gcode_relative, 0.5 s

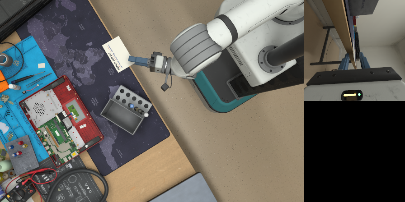R 198 521 3, 66 75 0, -1 1 100, 32. Camera -31 573 933, 6 -4 -100, -52 -85 0

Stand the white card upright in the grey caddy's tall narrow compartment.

G91 G1 X0.4 Y1.8 Z0.0 A0.2 B0.2 C-0.1 S0.0
